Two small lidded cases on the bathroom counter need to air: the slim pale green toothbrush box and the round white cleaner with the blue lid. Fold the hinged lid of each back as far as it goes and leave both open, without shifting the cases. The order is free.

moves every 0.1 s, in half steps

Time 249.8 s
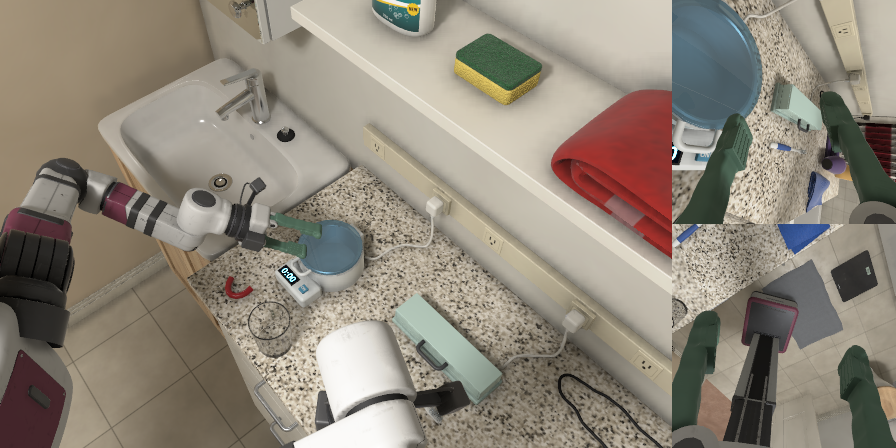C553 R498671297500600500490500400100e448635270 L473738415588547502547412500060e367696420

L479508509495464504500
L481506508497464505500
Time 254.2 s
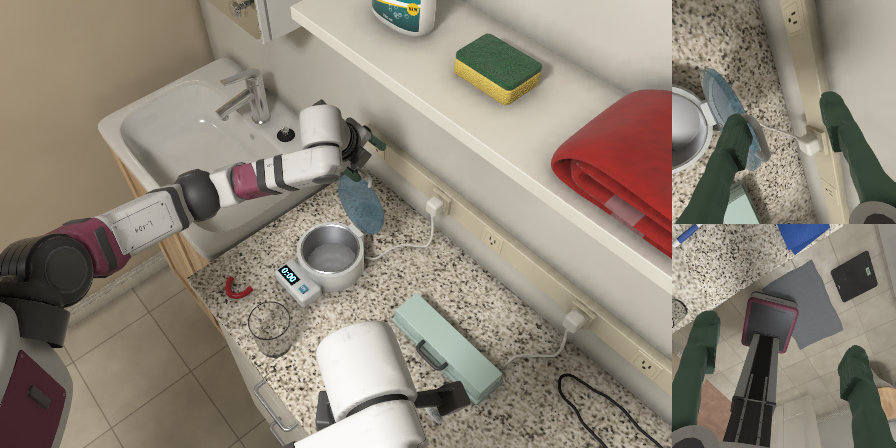C553 R498671297500600500490500400100e448635270 L502716447533583545565446554060e428697411

L512504509
L507502505500500500500
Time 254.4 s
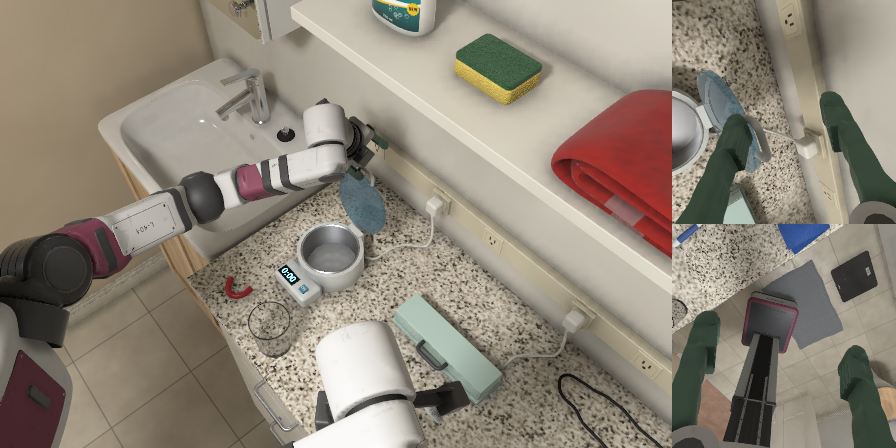C553 R498671297500600500490500400100e448635270 L503717448533583545565446553060e430697410

hold
hold
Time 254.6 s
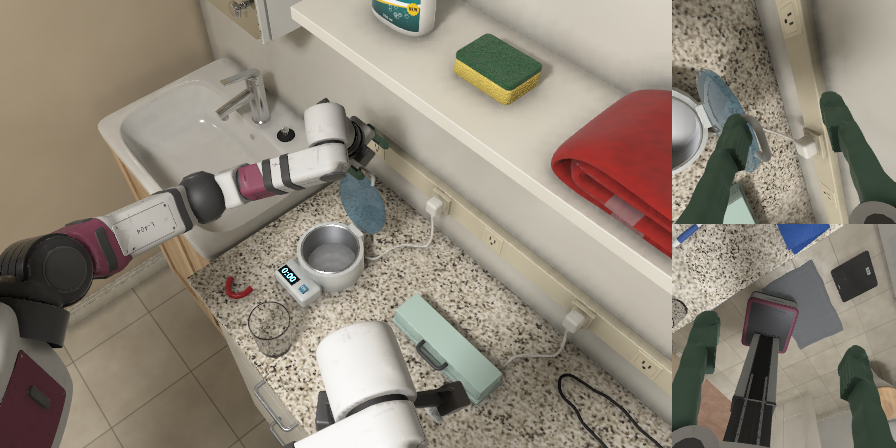C553 R498671297500600500490500400100e448635270 L503717448533583545565446554060e430697410

L490486490
L478472479501500502462
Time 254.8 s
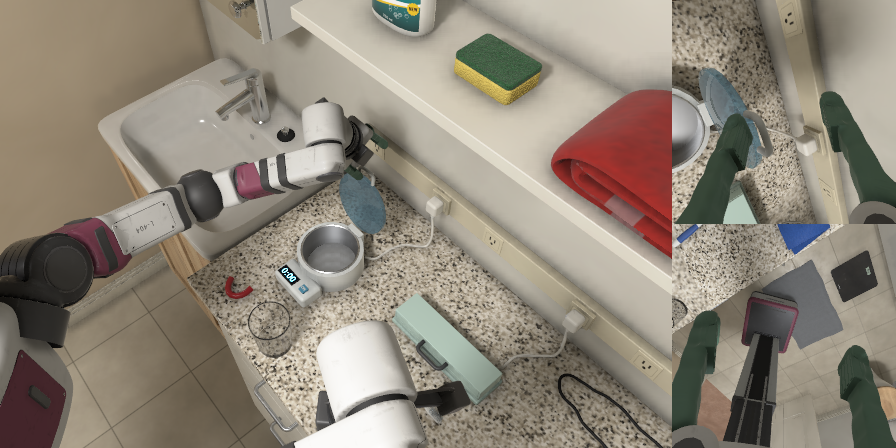C553 R498671297500600500490500400100e448635270 L502715447533583545565446553060e430696411

L473468463503502500500
L475476446504506499500
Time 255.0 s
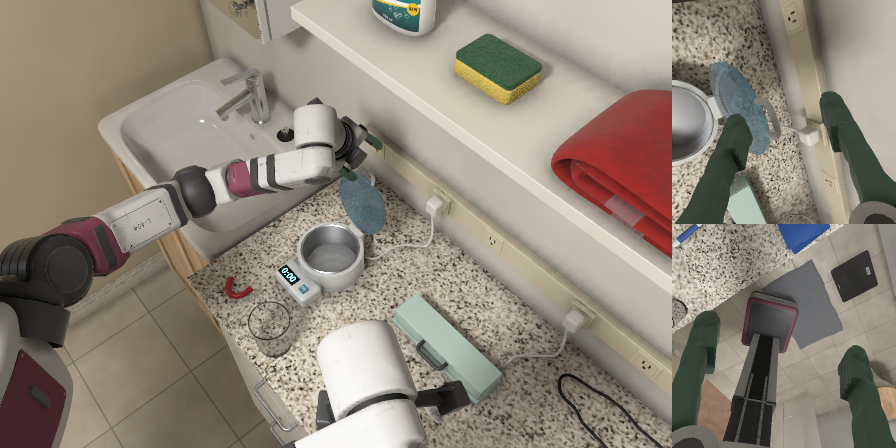C553 R498671297500600500490500400100e448635270 L499711442534582546565444552060e427696413

L495498425505512496500
L516520408503516490500
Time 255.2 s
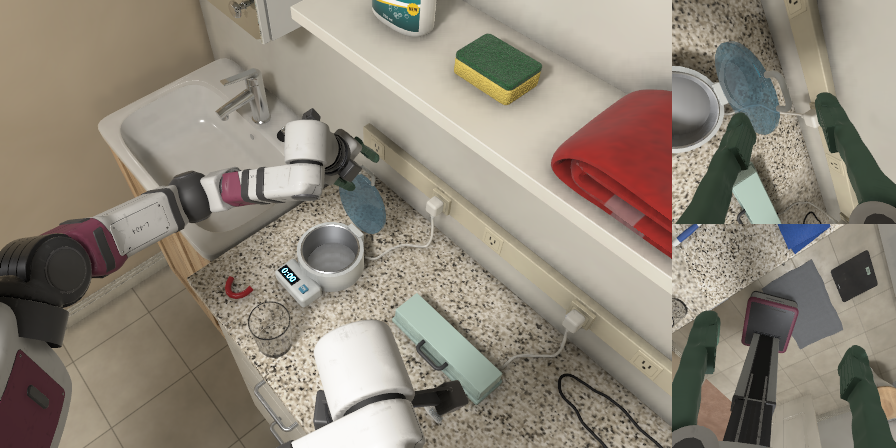C553 R497671297500600500490500400100e448635270 L499712433538580546566442547049e426699412

L541530407499520483500
L560534414494520477500
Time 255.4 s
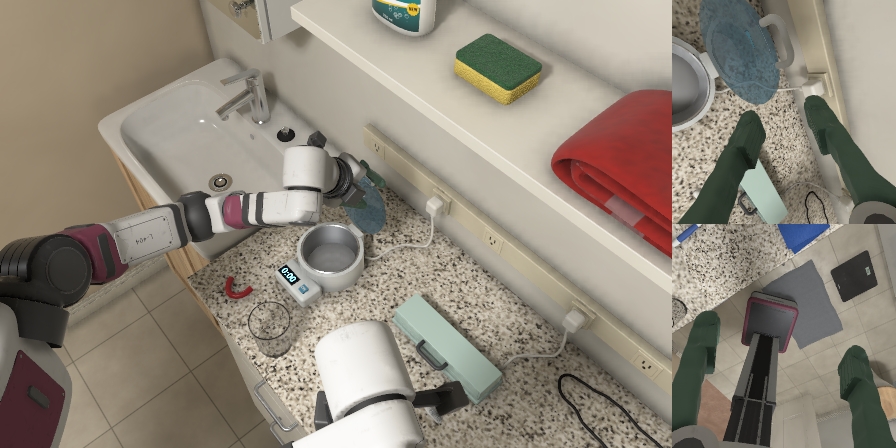C553 R498671296500600500490500400100e448635270 L504715423547577542565437542031e427706407

L568542421495518474500
L563550425495516474500
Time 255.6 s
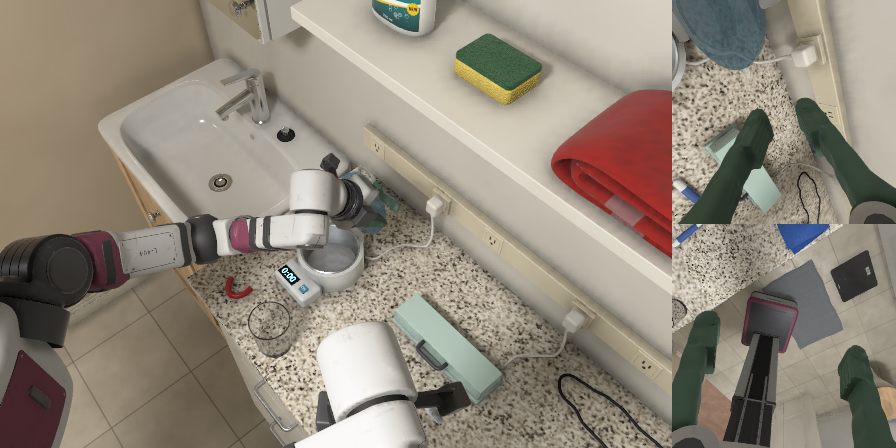C553 R498671296500600500490500400100e448636270 L512720415557573537561432540022e429712400

L553554422494514477500
L542554418494512479500
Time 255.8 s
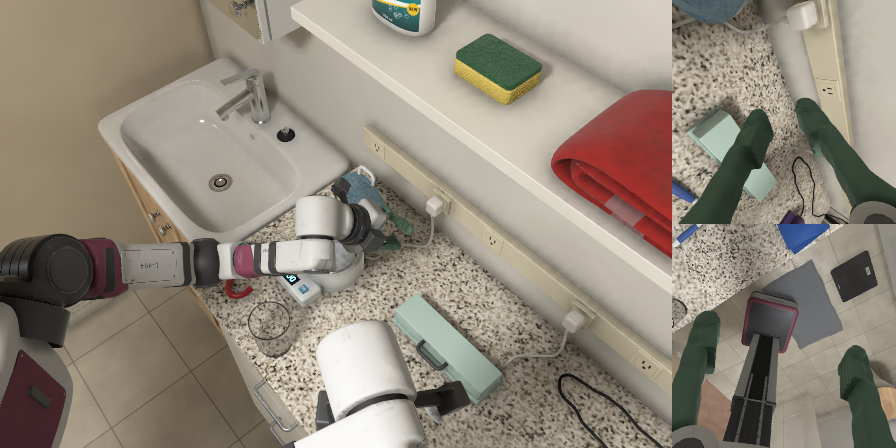C553 R498671297500600500490500400100e448636270 L517727406565569532558428538022e429719391

L531544410494510482500
L520536400492510486500
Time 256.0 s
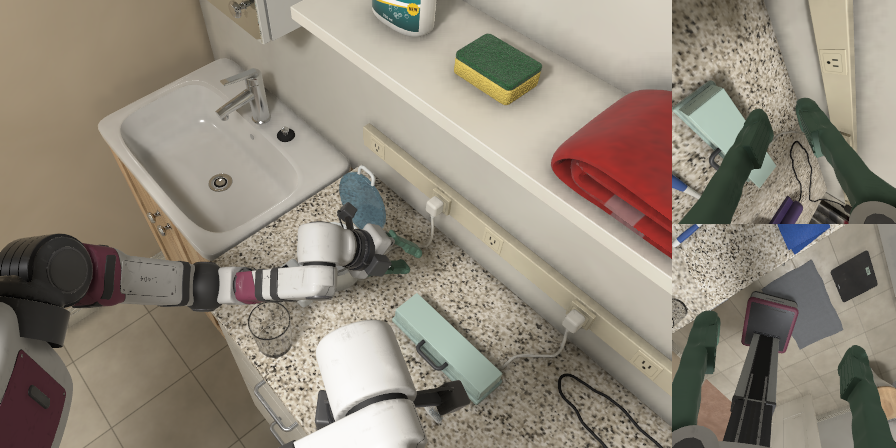C553 R498671297500600500490500400100e448636270 L520731396570565528554425538022e429724383

L507530395491508495500
L495526394492506499500
